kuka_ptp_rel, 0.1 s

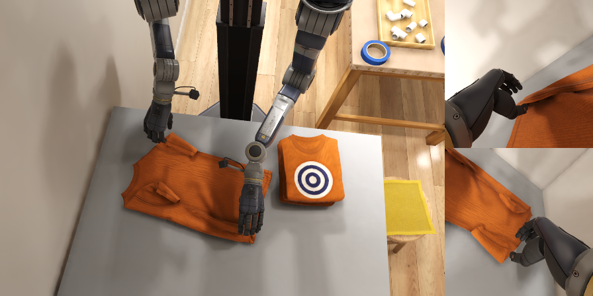R joints -24 -41 8 132 -17 -61 38, 284 -212 868, 0 0 -100, 97 -25 0, 36, tips 15 21 125, 21 72 126, 4 72 125, -12 73 122, -27 74 109. L joints -15 0 -9 76 -93 -23 98, 559 86 828, 66 0 -75, -75 0 -66, 36, tips 15 -21 124, 21 -72 125, 4 -72 125, -12 -73 122, -28 -74 109. Torso joints 639. Base. Camera 739 56 1890, -38 -6 -92, -13 99 -1

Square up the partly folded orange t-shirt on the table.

R: GRIP(36.1)
L: PTP_REL {A1 0.18, A2 -0.58, A3 0.15, A4 2.00, A5 5.85, A6 0.59, A7 -6.05}
